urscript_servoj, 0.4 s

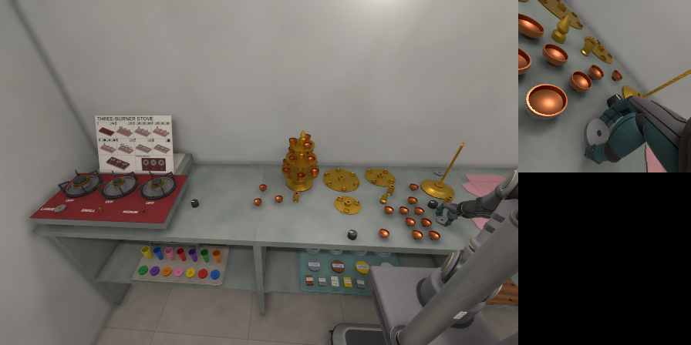R joints 42 18 3 126 78 22 -109, 416 -193 872, 1 0 -100, 100 -1 1, 41, tips 13 11 105, 18 64 106, 4 64 105. Torso joints 533. Base. Camera -297 519 1678, 78 8 -61, 7 -100 -4
servoj([0.7313, 0.3174, 0.0463, 2.2030, 1.3537, 0.3865, -1.9084])
rq_move(125)
set_thumb([0.013, 0.011, 0.105])
set_index([0.018, 0.064, 0.106])
set_middle([0.004, 0.064, 0.105])
set_torso([0.533])
set_base([0.000, 0.000, 0.0000])

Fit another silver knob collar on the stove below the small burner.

servoj([0.6850, 0.2322, 0.0101, 2.2110, 1.1904, 0.4100, -1.7147])
rq_move(179)
set_thumb([0.013, 0.024, 0.103])
set_index([0.017, 0.055, 0.104])
set_middle([0.003, 0.058, 0.104])
